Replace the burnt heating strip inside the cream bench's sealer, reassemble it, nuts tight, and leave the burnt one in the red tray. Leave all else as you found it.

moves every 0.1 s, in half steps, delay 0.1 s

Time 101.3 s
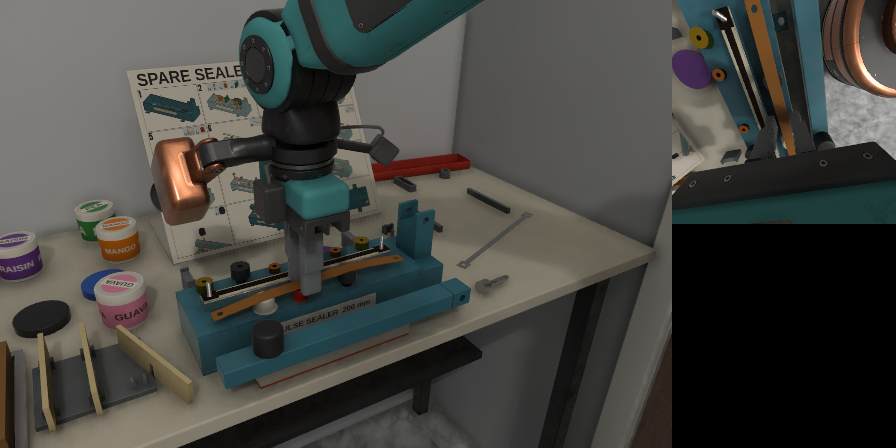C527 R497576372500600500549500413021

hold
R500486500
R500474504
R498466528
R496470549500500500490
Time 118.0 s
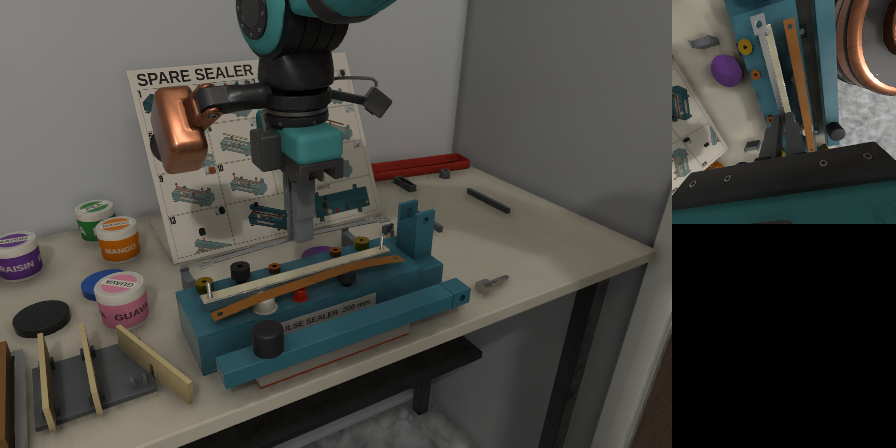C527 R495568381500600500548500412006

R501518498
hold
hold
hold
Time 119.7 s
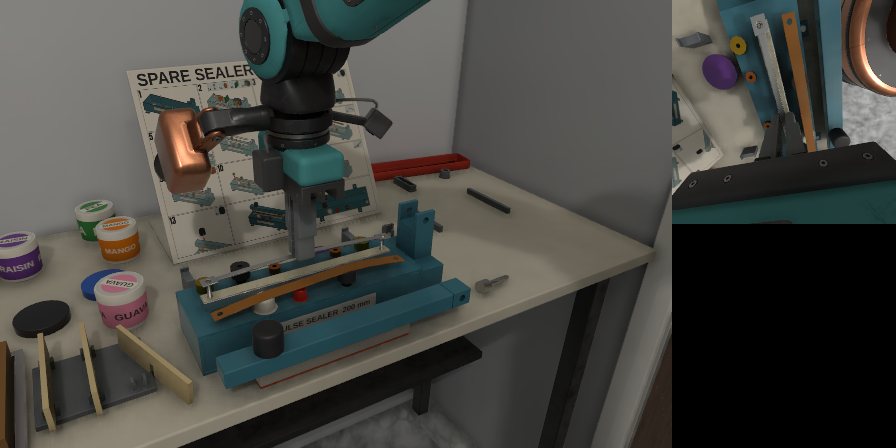C527 R496572381500600500548500413006

R504500497
R504500497
R504500500
hold
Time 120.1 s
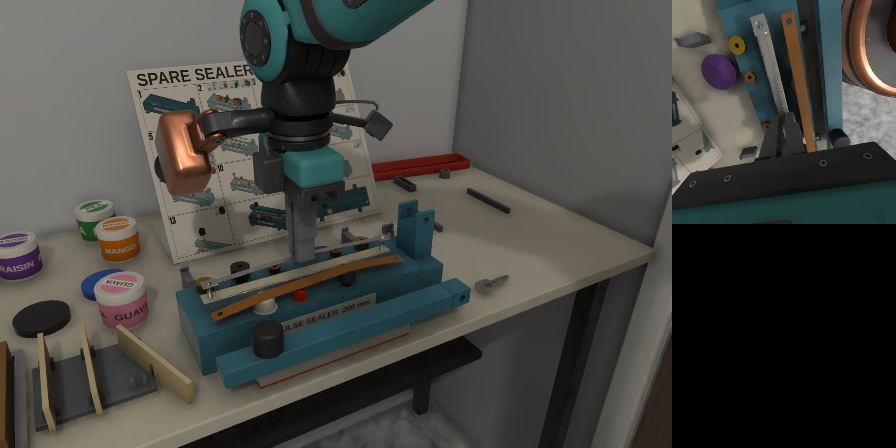C527 R496572380500600500549500413006

R502500501
R502502501
R502504501
R501506498
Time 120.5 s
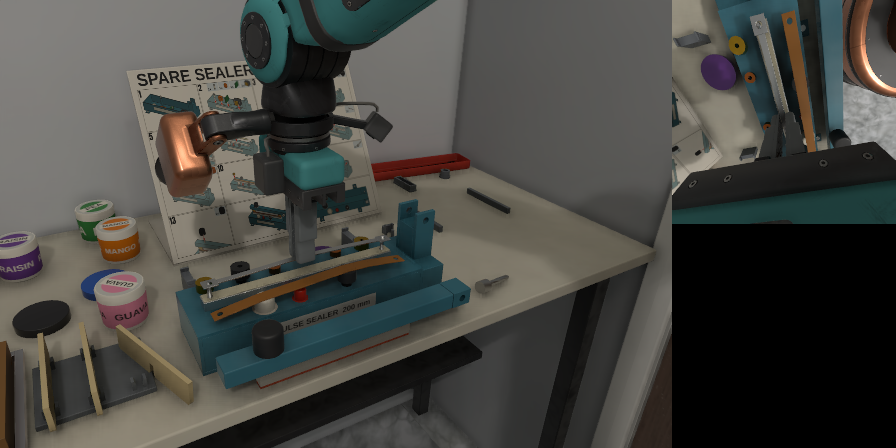C527 R496573381500600500549500413006

R501510498
R501516498
R501516498
R501514498
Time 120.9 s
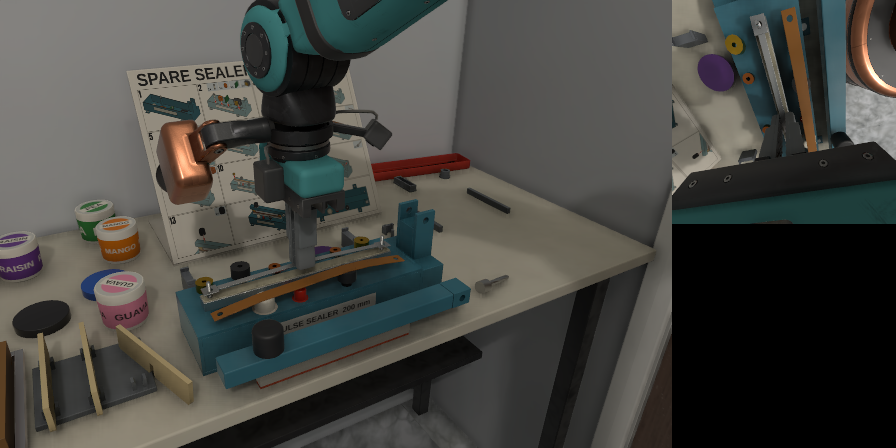C527 R496575381500600500548500412006

hold
R503502499500500500510
R503498499500500500505
hold
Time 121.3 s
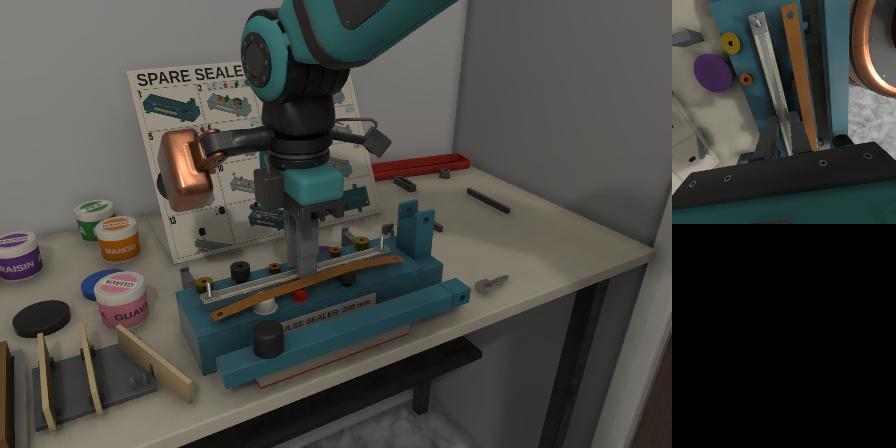C527 R496577381500600500548500413016

hold
hold
hold
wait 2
R501486498
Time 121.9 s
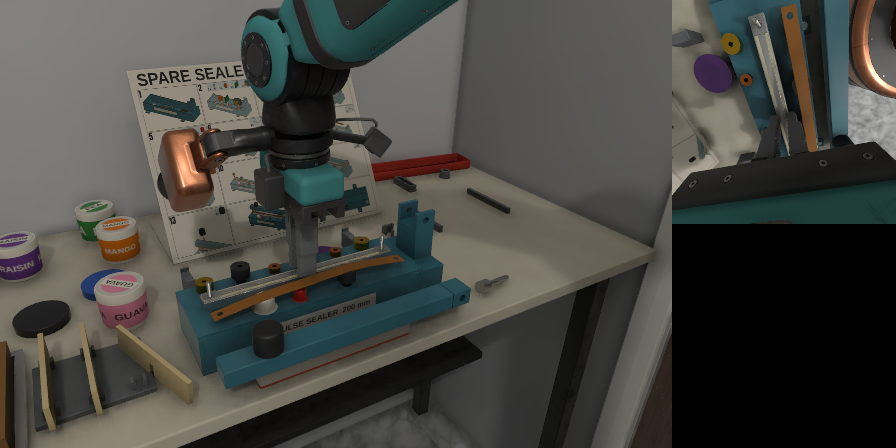C527 R496577381500600500548500413011

R502468501
R514442507
R527420518
R546402529
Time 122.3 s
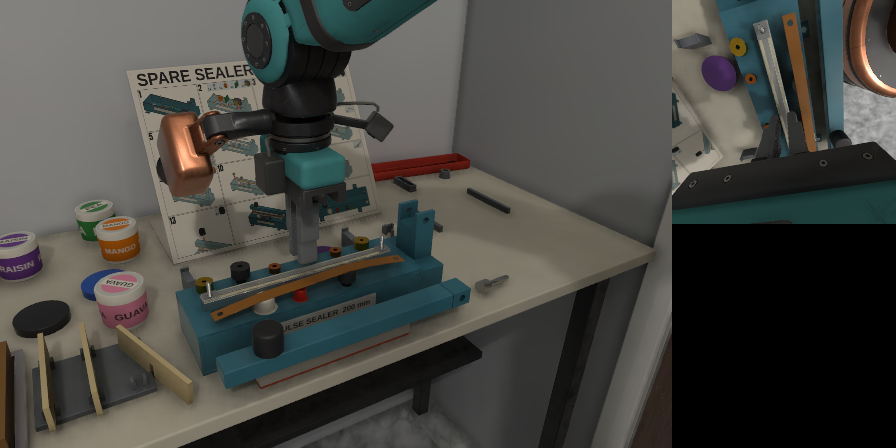C527 R497571381500600500549500413011

R556392536500500500529
R555406533
R541430525
R522462513
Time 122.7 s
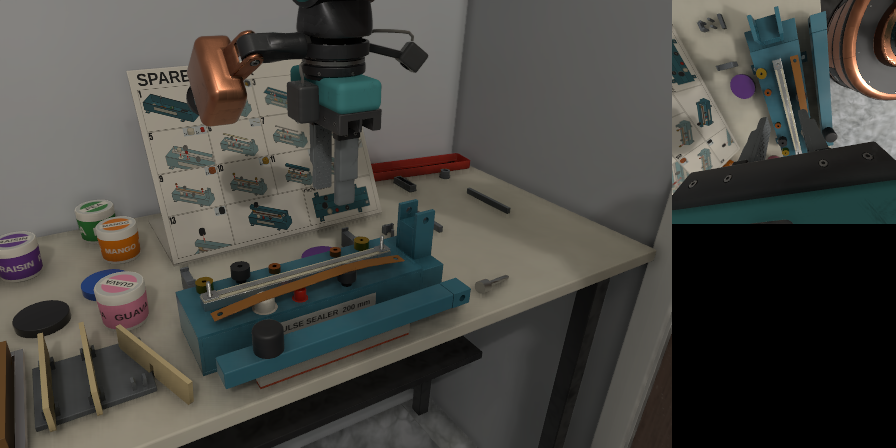C527 R505555387500600500548500413040

hold
hold
R501498498
hold
hold
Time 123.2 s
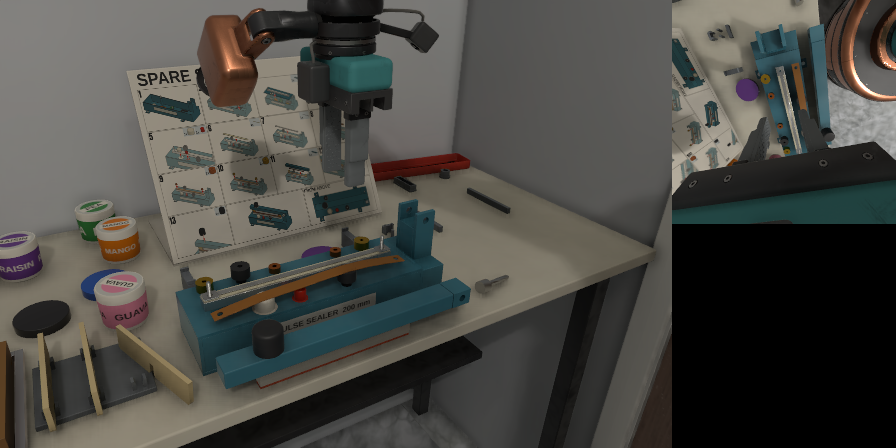C527 R507552388500600500549500413040

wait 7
R510514494500500500484
R522536491500498500500
R542570483
R557594479500496500500
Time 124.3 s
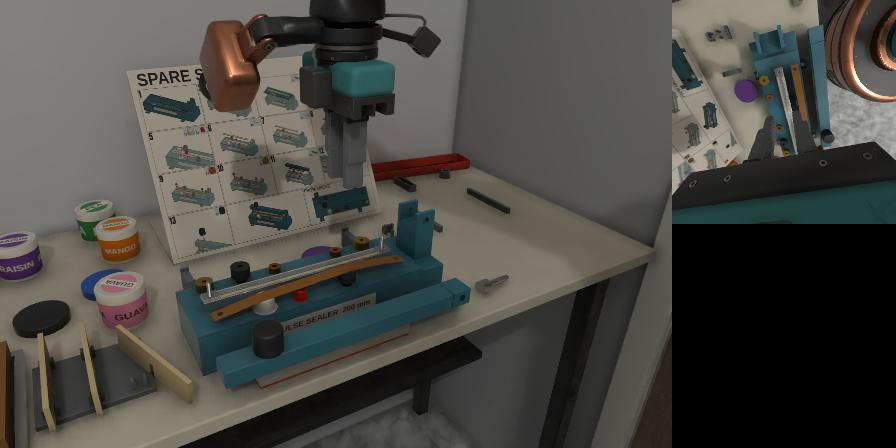C527 R508554388500600500549500413024

R555592478
R545572482
R526538488
hold
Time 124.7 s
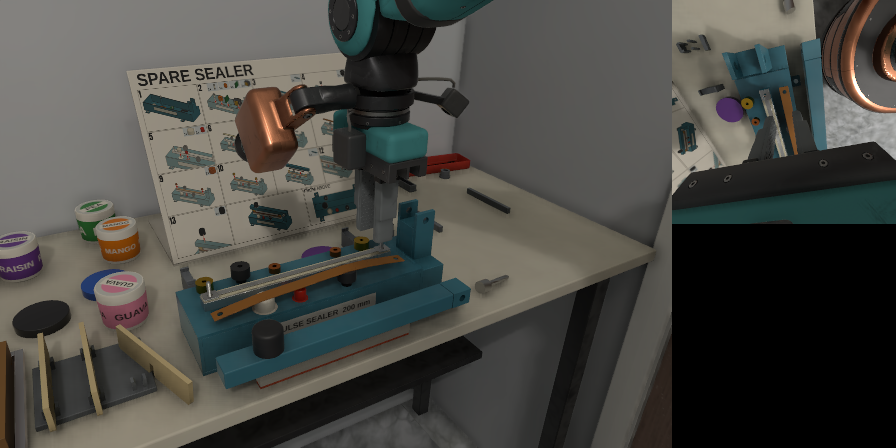C527 R517569385500600500550500414024

hold
R501498498
hold
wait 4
R501508498500500500497
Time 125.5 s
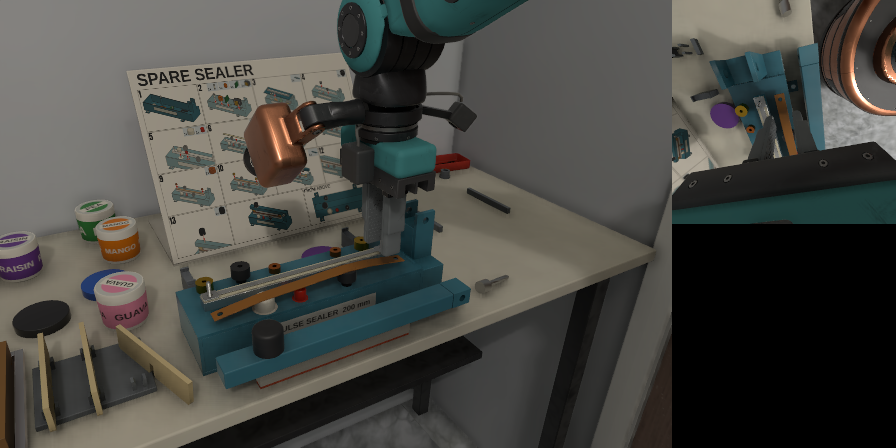C527 R518571384500600500550500413024

R501518498
R501528498
R500530500
R500524500
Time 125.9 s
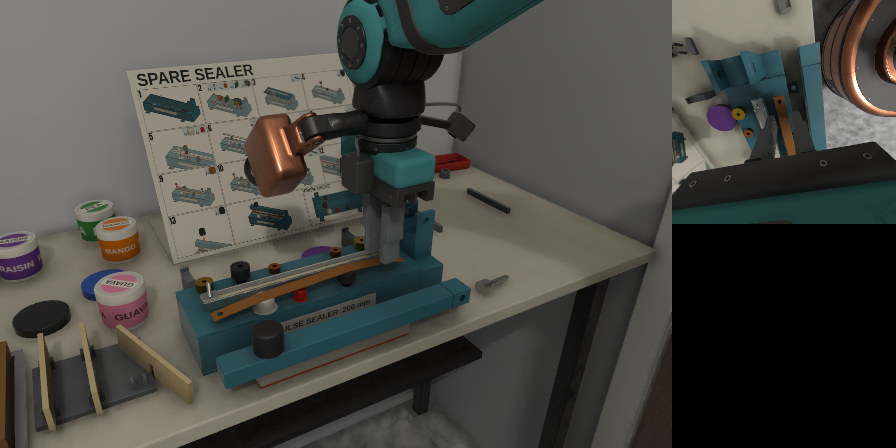C527 R518574384500600500550500413021

R500516500
hold
hold
hold
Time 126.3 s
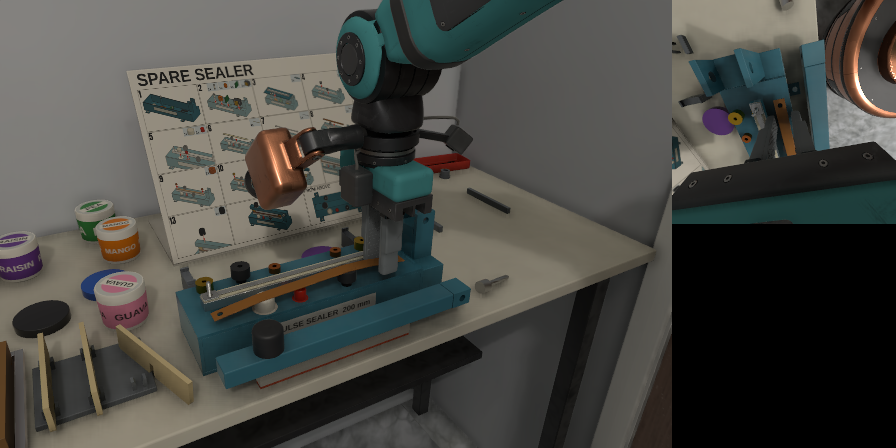C527 R518577384500600500550500413021

R503498499502500501478
hold
hold
R501498498
hold
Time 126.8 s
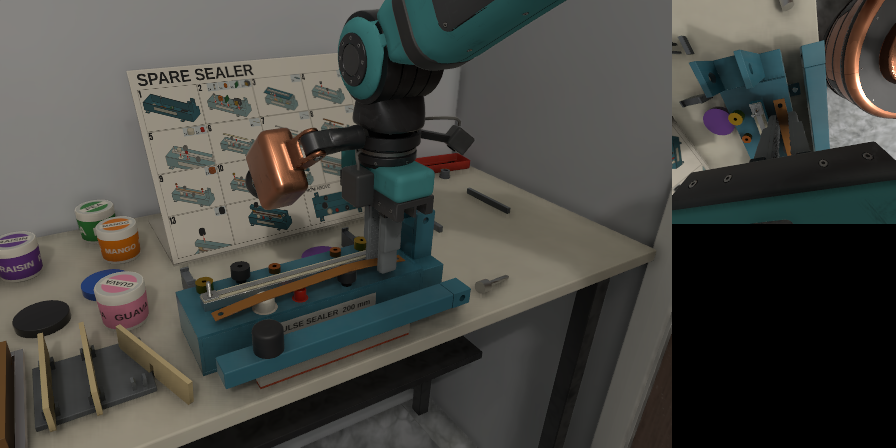C527 R518577384500600501550500413014

hold
R501484498
R500470500500498500500
R493464514500488500500
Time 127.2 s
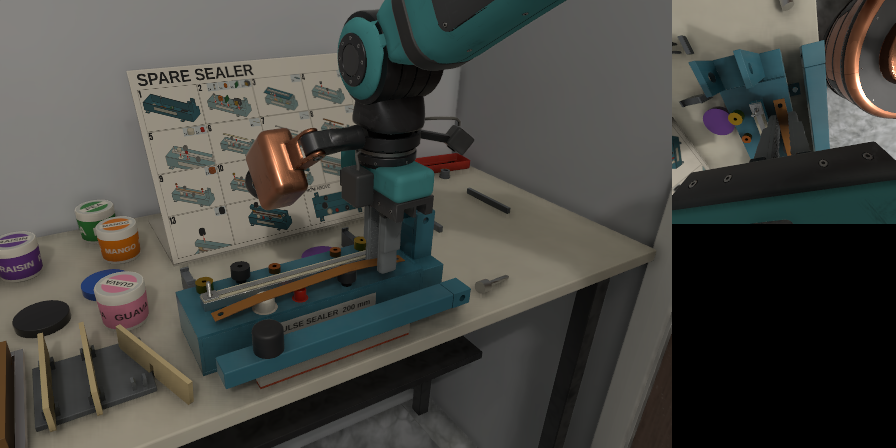C527 R518577384500600500550500413014

R484472528500478500500
R481486535500474500500
R483498530500478500500
R491502518
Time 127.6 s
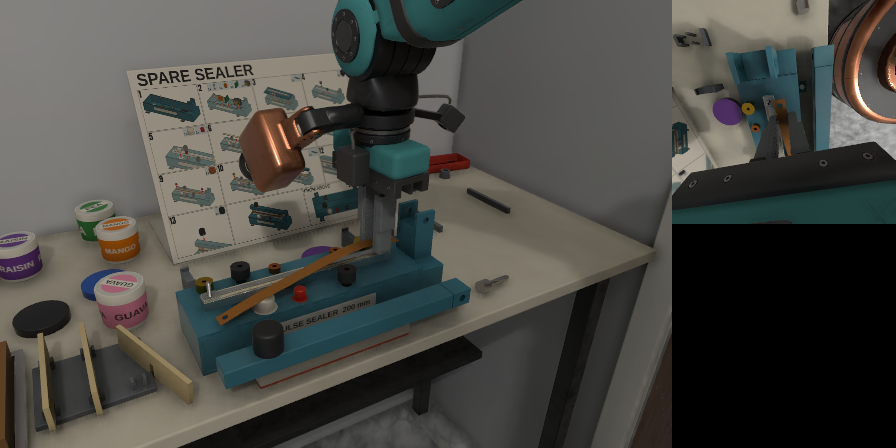C527 R516573388500600500558500419014

R496504509500494500500
R499504502
R501502498
hold
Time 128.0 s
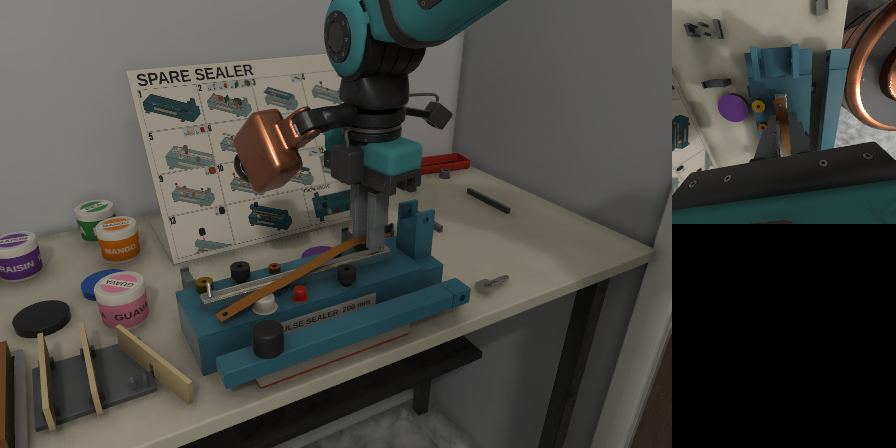C527 R515573390500600500563500422014

hold
R503500499
hold
R503504499
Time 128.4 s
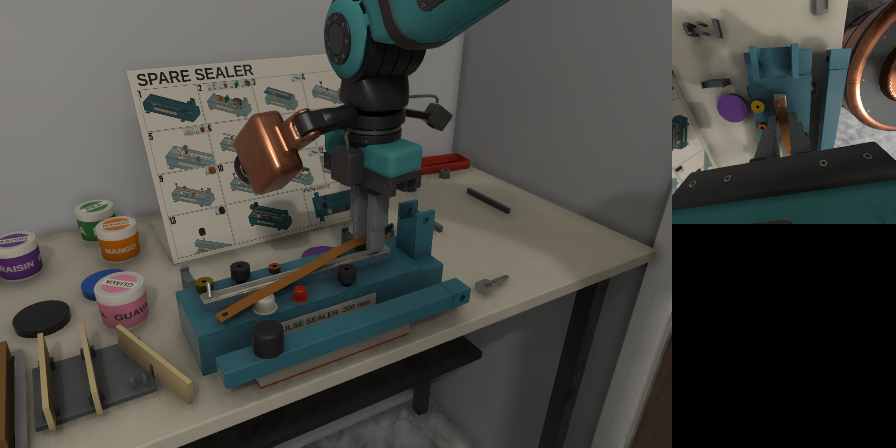C527 R515574390500600500563500422014

R501508498
R501512498
R501512498
hold
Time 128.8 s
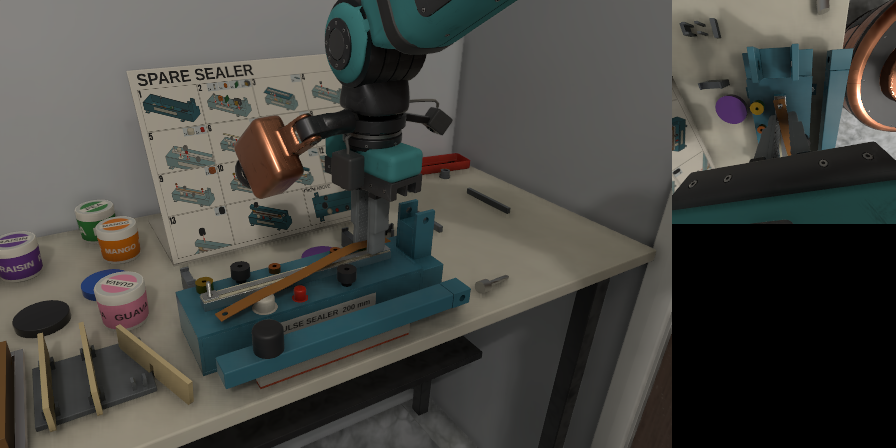C527 R515575390500600500563500422014

R501502498500500500510
R500498500500500500507
hold
hold
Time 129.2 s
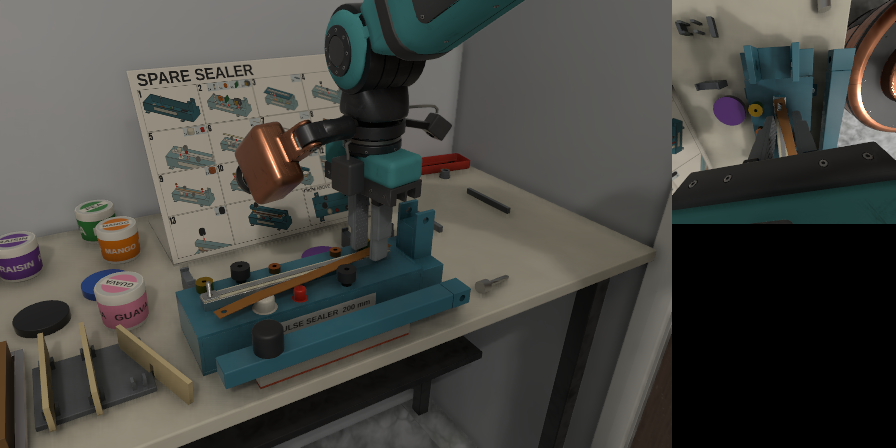C527 R515576390500600500563500422023

R501498498
hold
hold
hold
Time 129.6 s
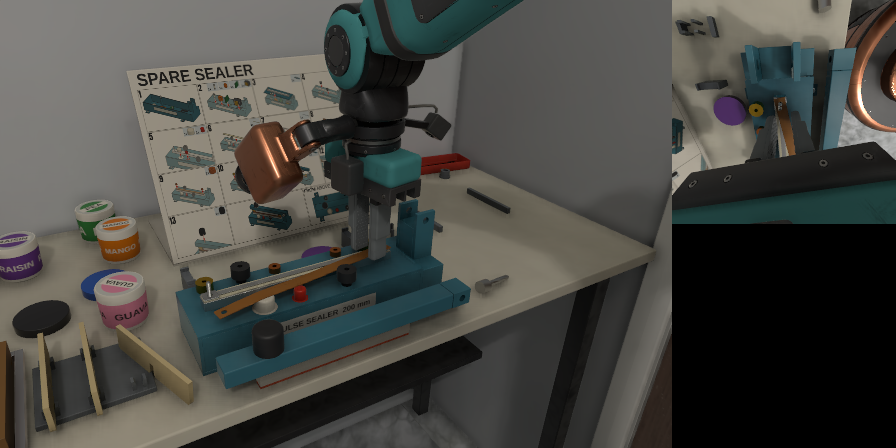C527 R515576390500600500563500422021

hold
R501486498
R497476496
R480466481
R458468464
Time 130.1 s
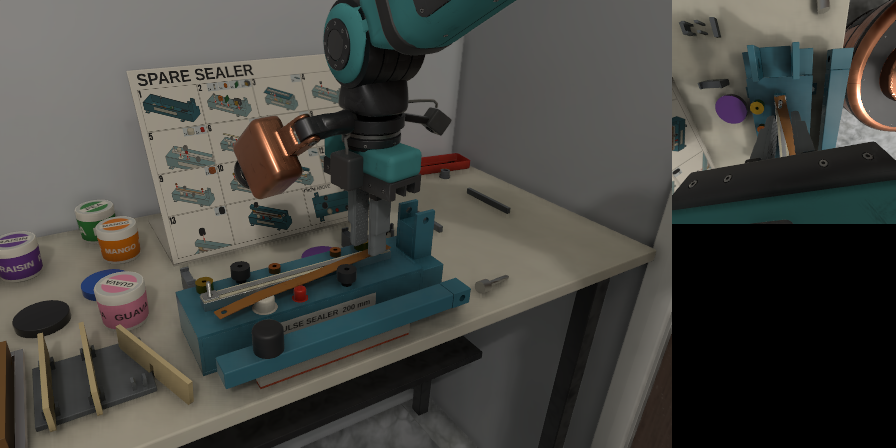C527 R514574390500600500563500422021

R431478442
R412488428
R402496419
R401498416
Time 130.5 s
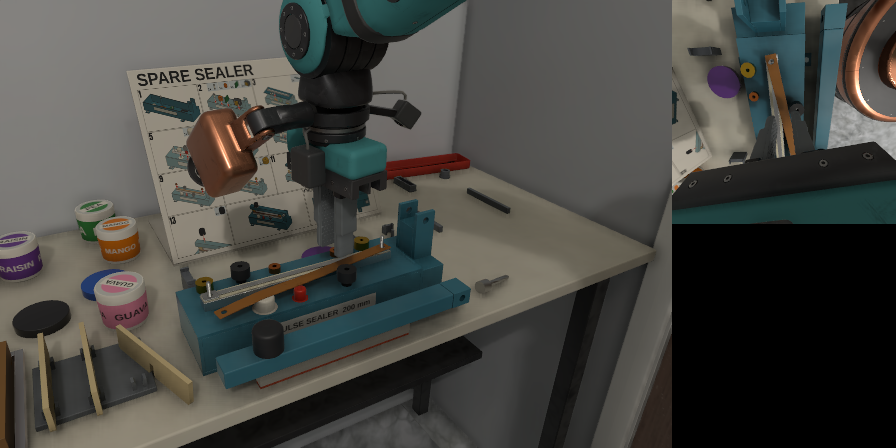C527 R503571381501600500563500422021

R403500417
R409500422
R428498438
R448498457
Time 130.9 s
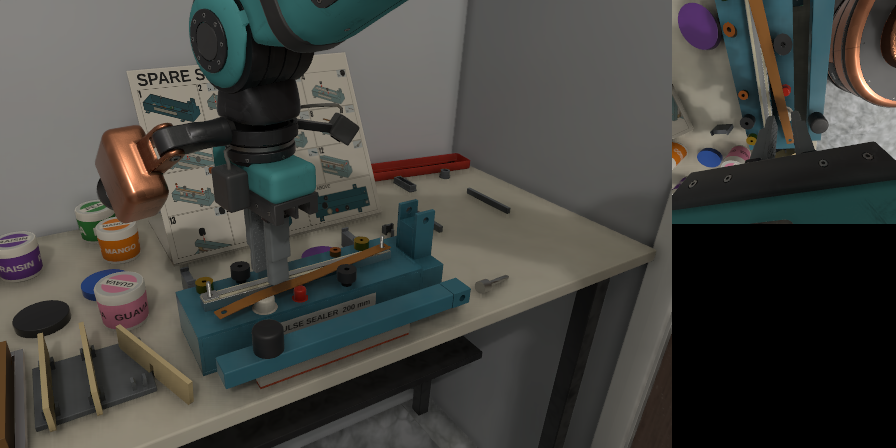C527 R486571367501600500563500422021

R474498476
R489498490
hold
hold
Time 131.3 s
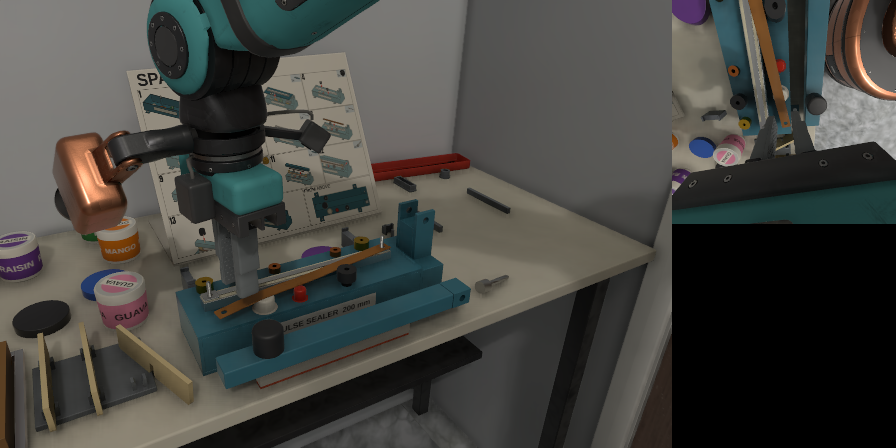C527 R481571363501600500563500422021

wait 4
R501508498
R500520500
R500532500
R500536500502502501500
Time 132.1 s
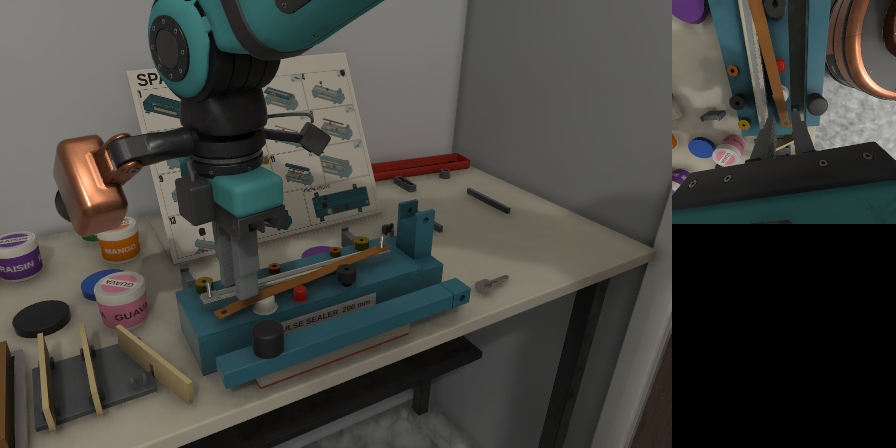C527 R481573363500600500563500422021

R502528501
R503518499
hold
hold
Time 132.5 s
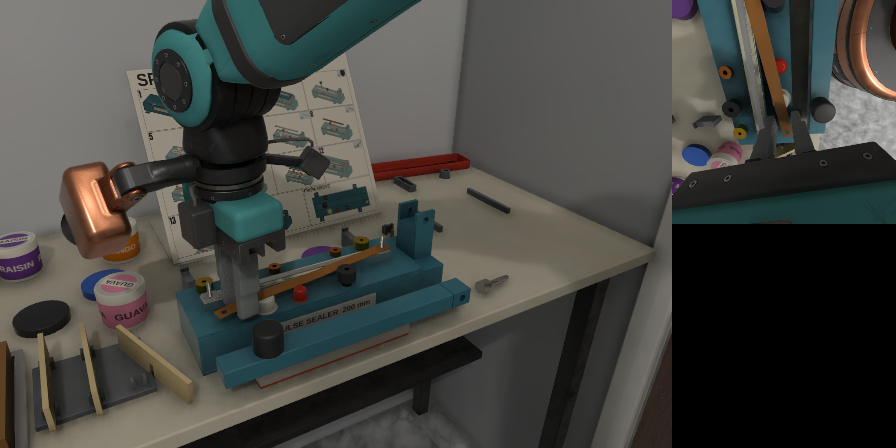C527 R481578363500600501562500422021

hold
R501498498499500502479
hold
hold
R503496499500500500500
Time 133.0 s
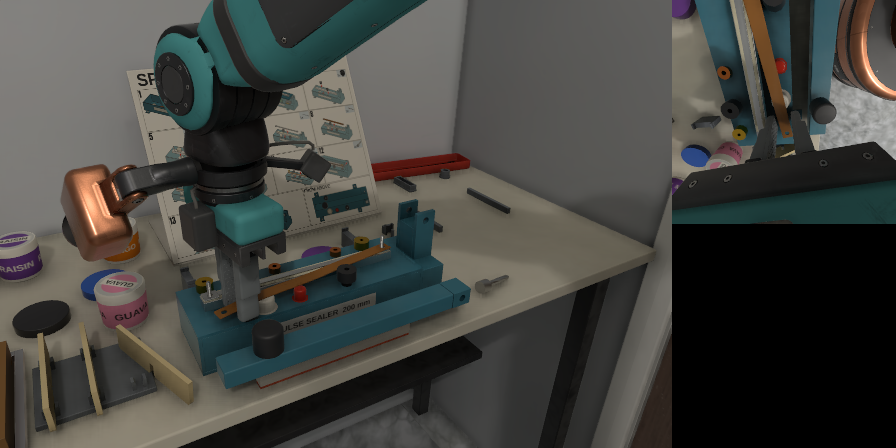C527 R481578363500600500562500422021

hold
hold
hold
hold
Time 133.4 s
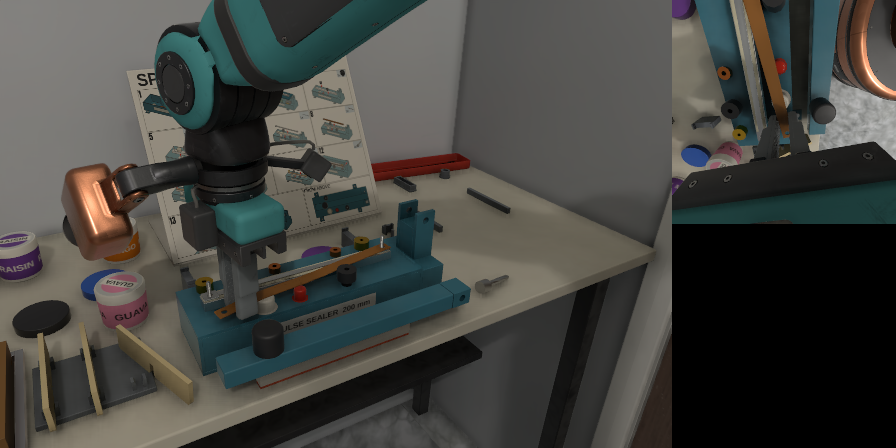C527 R481578363500600500562500422014

hold
hold
R501480498
R499464502500502500500
R490458515500512500500
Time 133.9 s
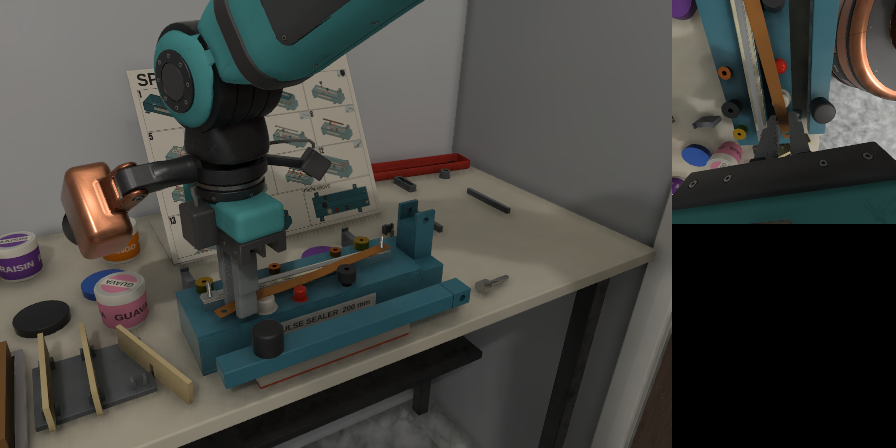C527 R481577363500600500562500422014

R482468531500522500500
R477486538500526500500
R479498534500524500500
R486504520
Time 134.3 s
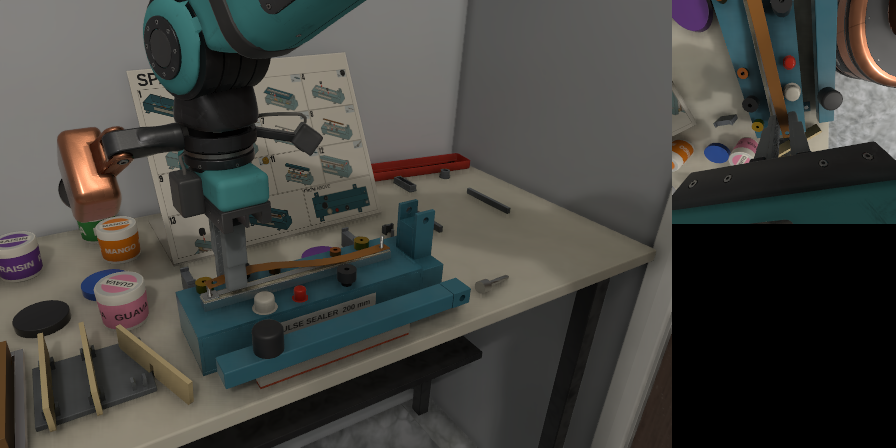C527 R478573368500600500553500415014

R493504510
R499504502
hold
R504500497
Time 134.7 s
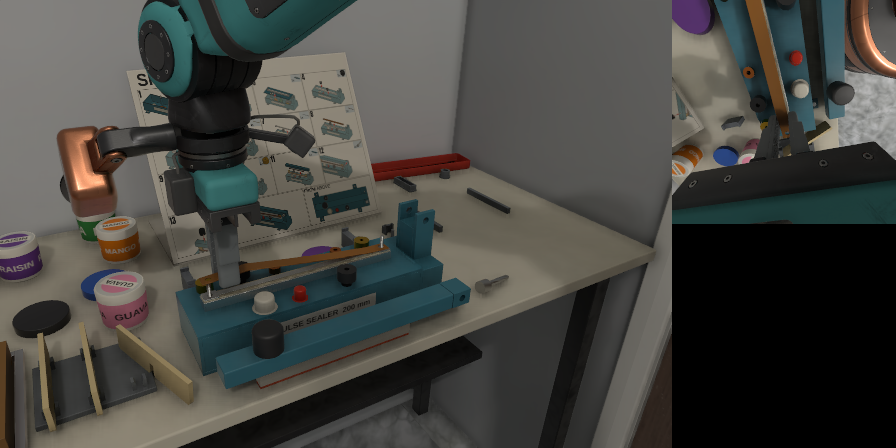C527 R476574370500600500549500413014

R504500497
hold
R503500499
R502504501
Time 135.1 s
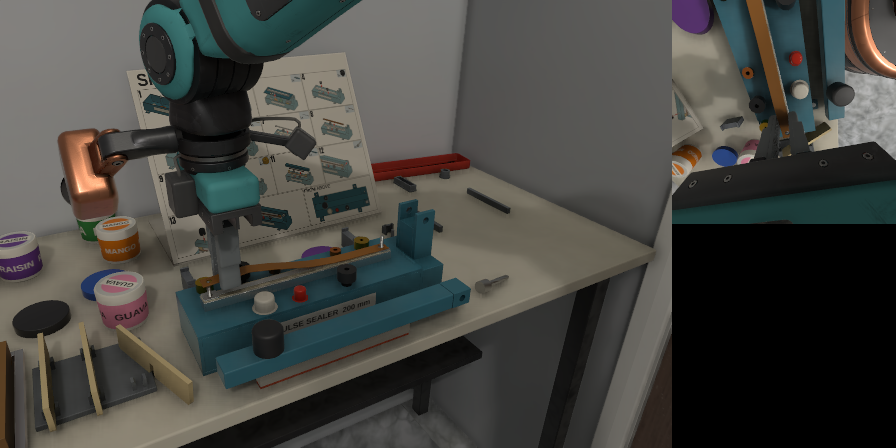C527 R477574370500600500549500413014

R502508501
R501510498
R501510498
hold
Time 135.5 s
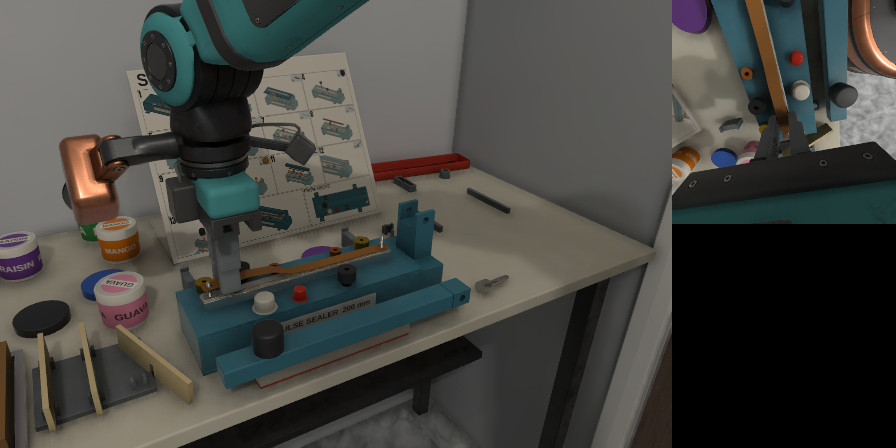C527 R476576370500600500549500413014

R503502499500502500510
R503498499500502500521
hold
hold
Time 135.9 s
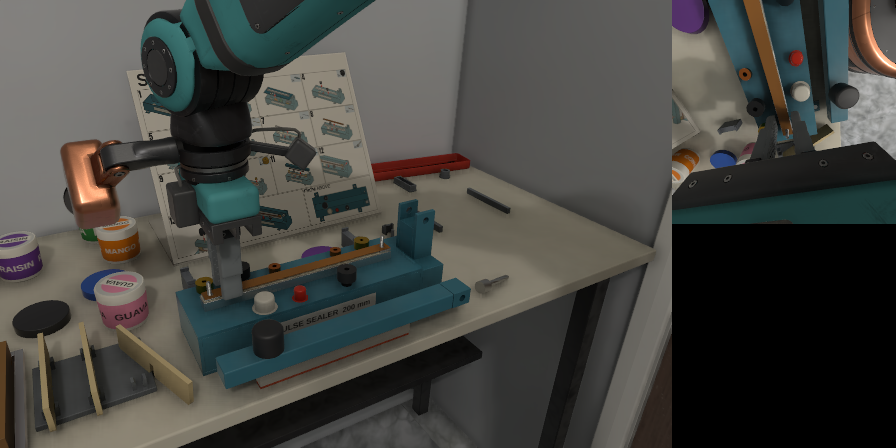C527 R477576370500600500548500412021

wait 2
R501478498
R502460501500504500500
R508454511502526501500
R518464522500554500500
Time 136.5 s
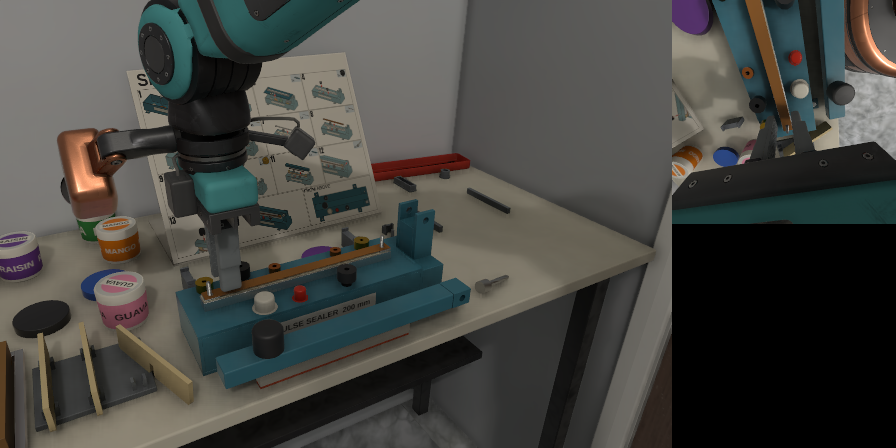C527 R476573370500600500547500412021

R524482532500588500500
R525492535500610500500
R527498535500622500500
R531500537502626501500
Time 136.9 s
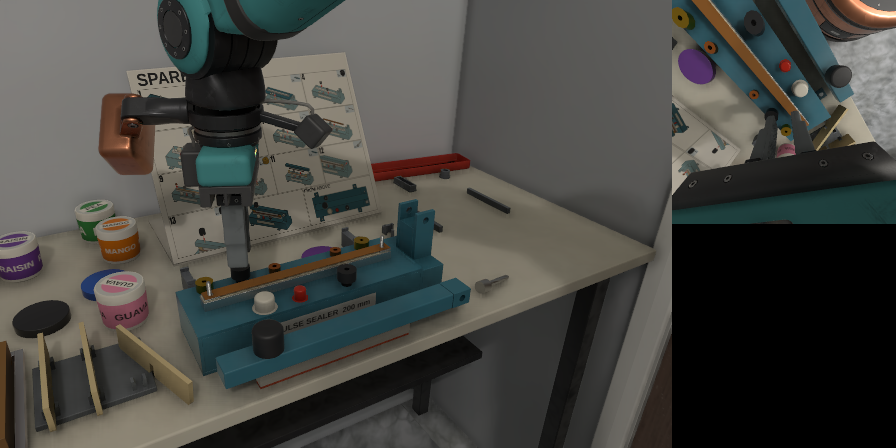C527 R480570375500600500498500400021

R532502540502626501500
R532502540502624501500
R525502535500608500500
R521500526500584500500
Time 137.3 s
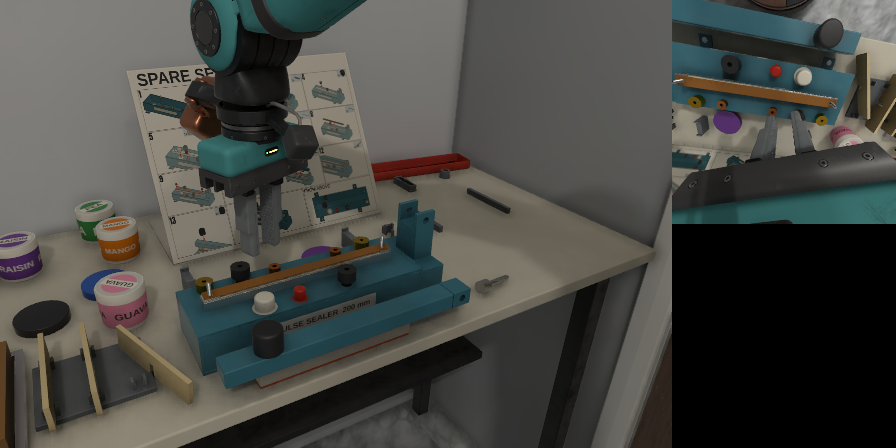C527 R485570382499600500431499428021

R513500515501550498500
R508498506
hold
R503498499500500500500
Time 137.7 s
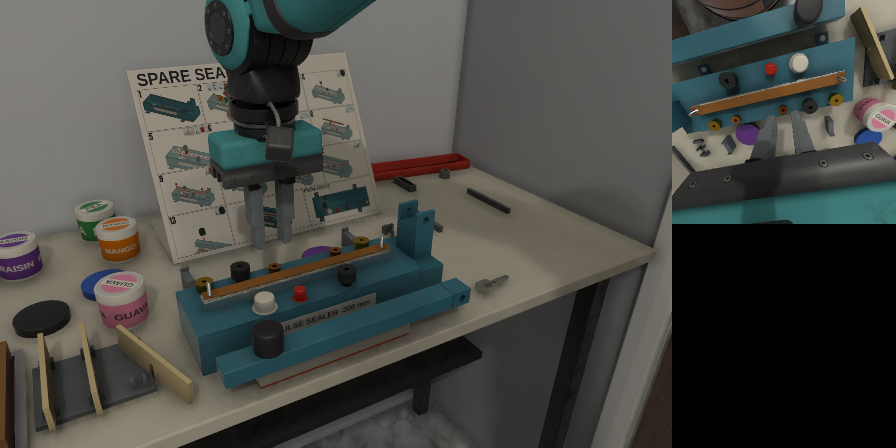C527 R487571385500600500413500451021

hold
hold
hold
R501496498
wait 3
R503512499
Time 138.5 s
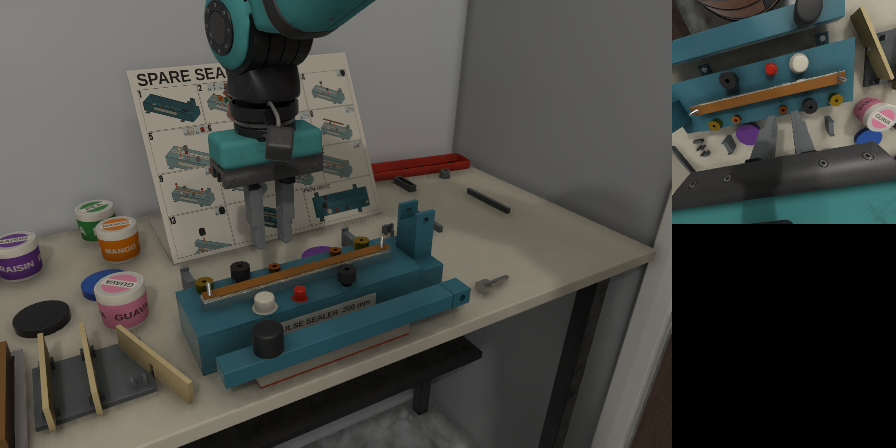C527 R487571385500600500413500451021

R503528499
R503544499
R502546501
R502536501
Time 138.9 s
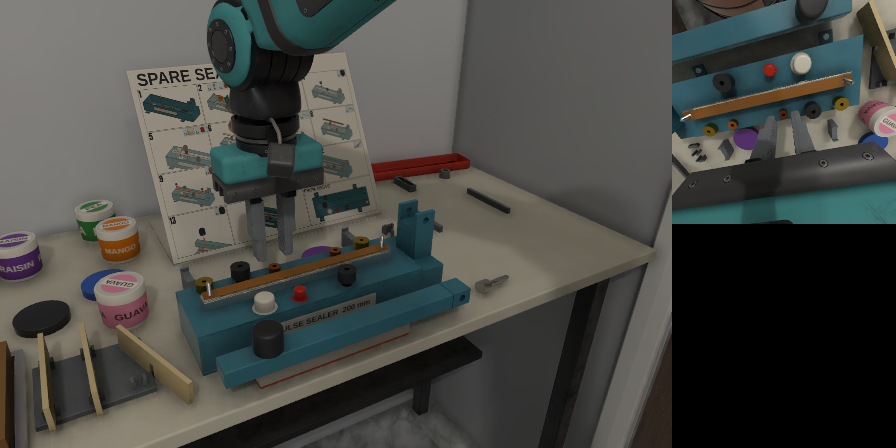C527 R487576385500600500413500451021

R501520498
R501508498
hold
R503498499
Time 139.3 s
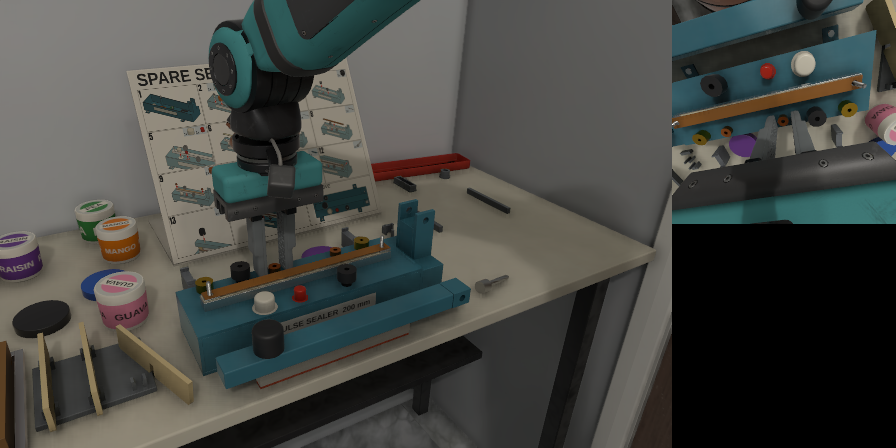C527 R487580385500600500413500451021

R503496499500500500479
hold
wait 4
R501490498
R501480498
